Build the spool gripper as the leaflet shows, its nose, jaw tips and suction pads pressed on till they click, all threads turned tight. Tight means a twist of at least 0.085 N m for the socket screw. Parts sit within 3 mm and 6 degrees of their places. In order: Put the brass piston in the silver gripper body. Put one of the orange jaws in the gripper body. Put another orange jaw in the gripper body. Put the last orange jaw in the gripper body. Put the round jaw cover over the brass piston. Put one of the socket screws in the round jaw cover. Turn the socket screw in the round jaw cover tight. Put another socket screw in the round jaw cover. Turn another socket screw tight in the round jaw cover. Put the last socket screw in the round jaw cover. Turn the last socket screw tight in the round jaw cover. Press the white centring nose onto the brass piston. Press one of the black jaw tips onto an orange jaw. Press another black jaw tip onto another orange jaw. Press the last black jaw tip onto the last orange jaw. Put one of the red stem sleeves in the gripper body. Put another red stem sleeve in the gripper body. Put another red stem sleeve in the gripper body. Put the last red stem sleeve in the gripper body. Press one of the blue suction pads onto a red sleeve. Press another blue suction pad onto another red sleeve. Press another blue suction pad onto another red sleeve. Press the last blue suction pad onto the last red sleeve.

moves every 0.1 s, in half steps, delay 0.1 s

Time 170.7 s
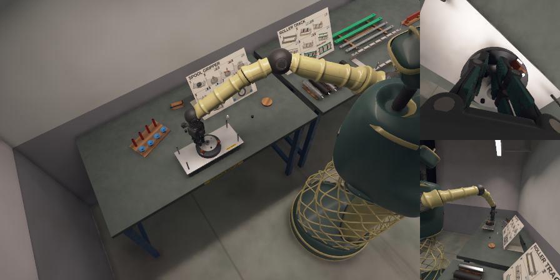C556 R451835473500600500559500581014e557724497

R500498500500500500488
R500498500
hold
hold
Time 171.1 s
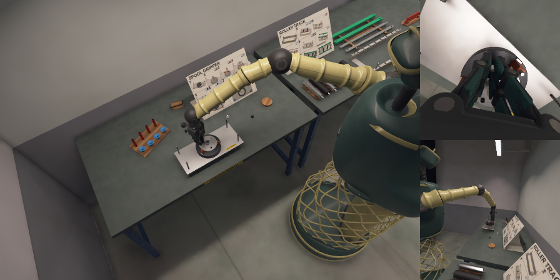C556 R451835473500600500559500580008e557724497

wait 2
R500500497500480500500
R497500493500456500500e500514517
R497500490500430500500
R498500489498410499500
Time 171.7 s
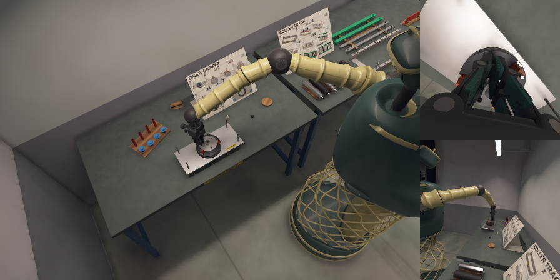C556 R451835472500600500541500591008e556726500

R499500487498402499500
R499500487500402500500
R502502487500402500500e501520523
R505502486498402499500
